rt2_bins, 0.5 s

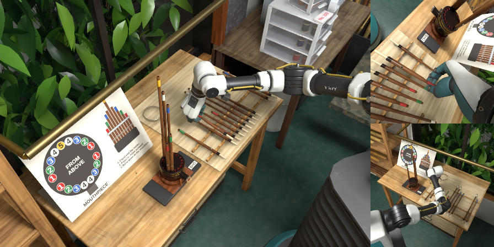R 380 -593 108, -31 -35 -89, 78 44 -45, 4, tips 15 36 124, 24 55 126, 7 56 125, -10 42 56, -22 41 51. Base. Camera 715 261 1136, -20 -62 -76, -95 31 0

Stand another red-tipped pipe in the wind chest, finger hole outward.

0 132 144 170 46 132 103 255 128 128 128 128 128 128 128 128 128 128 128 128 128 128 128 128 128 128
